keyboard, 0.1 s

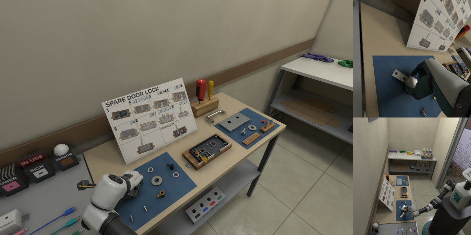R -196 636 356, 0 100 0, 14 0 99, 16, tips 15 24 124, 16 67 125, 6 44 66, -9 40 58, -21 40 53. Base. Camera 1452, -2 61 79, 100 3 0

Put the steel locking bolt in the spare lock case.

> r7 x15 middle 0 0 -1
